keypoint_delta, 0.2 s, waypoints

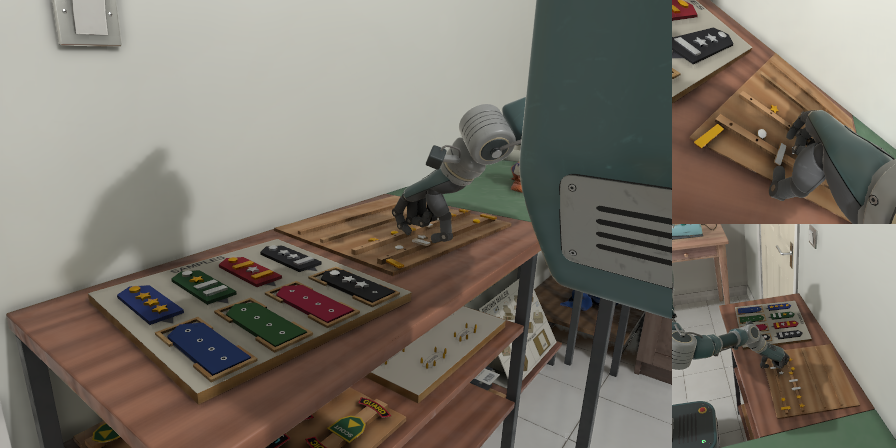R 151 302 854, 0 100 -1, -67 0 74, 29, tips 16 16 108, 16 77 109, 6 44 74, -10 40 66, -21 39 60. Base. Camera 1175, 0 30 95, 100 1 0

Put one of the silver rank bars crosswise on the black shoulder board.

R501508500496500504502500497t501503499i500496499m500500500r500500499l500500500 B500500500
